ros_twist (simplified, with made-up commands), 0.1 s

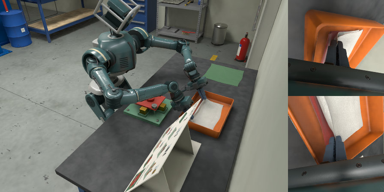R 614 -118 37, 58 12 -81, 82 -6 58, 3. L 611 93 36, 58 -10 -81, 82 10 57, 3. Base. Camera 884 -1000 819, -44 68 -58, 84 54 -1

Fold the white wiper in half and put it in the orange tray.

right_twist: {linear: {x: -0.011, y: -0.003, z: 0.004}, angular: {x: 0.03, y: 0.08, z: 0.04}}
right_gripper: {position: 0.005}
left_twist: {linear: {x: -0.007, y: -0.002, z: -0.001}, angular: {x: -0.03, y: 0.06, z: 0.00}}
left_gripper: {position: 0.005}
cmd_vel: {linear: {x: 0.000, y: 0.000}, angular: {z: 0.00}}
